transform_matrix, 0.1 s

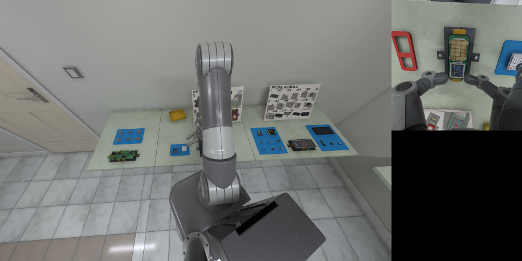R 413 -169 65, -2 -4 -100, 42 91 -5, 31, tips 0 -29 157, 30 123 158, 0 24 160, -30 123 158. Base. Head -28 55. Camera 3 122 917, 51 -27 -82, -47 -88 0
matrix: -0.909 0.416 -0.023 0.413 0.417 0.908 -0.041 -0.169 0.004 -0.047 -0.999 0.065; gripper: 0.031; thumb: 0.000 -0.029 0.157; index: 0.030 0.123 0.158; middle: 0.000 0.024 0.160; ring: -0.030 0.123 0.158
base: 0.000 0.000 0.000
head: -0.489 0.959

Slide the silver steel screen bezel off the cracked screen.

matrix: -0.909 0.415 -0.032 0.413 0.417 0.906 -0.076 -0.168 -0.003 -0.082 -0.997 0.058; gripper: 0.027; thumb: 0.000 -0.027 0.158; index: 0.030 0.124 0.156; ring: -0.030 0.125 0.156
